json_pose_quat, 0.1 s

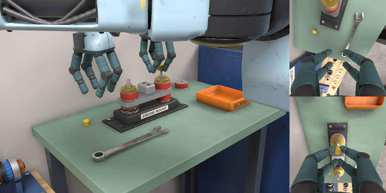R 494 -44 132, 0 0 -100, -100 1 0, 7, tips 19 -12 129, 19 12 131, -19 4 130, -19 -5 130. L 431 185 143, 1 0 -100, -95 -30 -1, 26, tips 19 21 131, 19 -21 131, -19 -21 131, -19 21 131. Base. Camera -119 495 346, 73 -59 -35, -64 -77 -4
{"right": {"position": [0.494, -0.044, 0.132], "rotation": [0.000, 0.705, -0.710, 0.000], "gripper": 0.007, "thumb": [0.019, -0.012, 0.129], "index": [0.019, 0.012, 0.131], "middle": [-0.019, 0.004, 0.130], "ring": [-0.019, -0.005, 0.130]}, "left": {"position": [0.431, 0.185, 0.143], "rotation": [0.002, -0.806, 0.591, -0.004], "gripper": 0.026, "thumb": [0.019, 0.021, 0.131], "index": [0.019, -0.021, 0.131], "middle": [-0.019, -0.021, 0.131], "ring": [-0.019, 0.021, 0.131]}, "base": [0.000, 0.000, 0.000]}

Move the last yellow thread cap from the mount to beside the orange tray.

{"right": {"position": [0.493, -0.045, 0.135], "gripper": 0.000, "thumb": [0.019, 0.003, 0.123], "index": [0.019, -0.018, 0.113], "middle": [-0.019, -0.019, 0.114], "ring": [-0.019, 0.019, 0.114]}, "left": {"position": [0.421, 0.188, 0.149], "rotation": [0.002, -0.722, 0.692, 0.000], "middle": [-0.019, -0.020, 0.131]}}
